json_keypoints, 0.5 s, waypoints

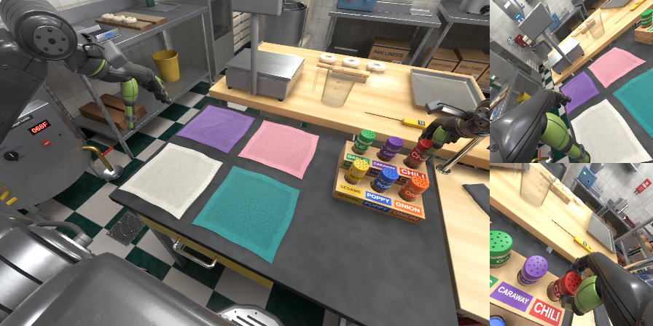R 714 -260 987, 1 0 -100, 100 -1 1, 37, tips 16 19 124, 24 71 126, 6 70 125, -10 43 56, -22 41 51. L 380 416 1128, 0 0 -100, -100 0 0, 96, tips 15 12 123, 21 -106 124, 4 -106 125, -13 -107 122, -28 -104 102. Base. Head 25 48. Camera 95 35 1412, 60 28 -75, 42 -91 0
{"right": {"points": [713.4, -260.4, 1107.0, 686.0, -259.7, 986.8, 742.9, -260.5, 987.3], "thumb": [16.2, 18.9, 124.5], "index": [23.7, 71.2, 125.8], "middle": [6.1, 70.4, 125.0], "ring": [-9.8, 43.0, 55.6], "little": [-21.7, 41.4, 50.8]}, "left": {"points": [380.2, 415.9, 1247.7, 322.0, 415.7, 1127.8, 438.0, 415.7, 1127.6], "thumb": [15.0, 12.0, 123.1], "index": [21.1, -105.6, 124.2], "middle": [4.0, -106.2, 125.3], "ring": [-12.6, -106.9, 121.5], "little": [-28.2, -104.4, 102.2]}, "base": [0.0, 0.0, 0.000], "head": [0.436, 0.838]}

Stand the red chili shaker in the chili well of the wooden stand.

{"right": {"points": [714.0, -260.0, 1094.6, 693.4, -259.6, 974.5, 735.8, -260.4, 974.7], "thumb": [16.2, 36.9, 120.5], "index": [22.7, 61.1, 123.6], "middle": [6.0, 62.8, 122.6], "ring": [-10.0, 42.4, 56.1], "little": [-21.3, 41.4, 50.8]}, "left": {"points": [380.0, 416.0, 1247.7, 321.7, 415.8, 1127.9, 437.7, 415.8, 1127.6]}, "base": [0.2, 0.4, 0.000], "head": [0.442, 0.837]}
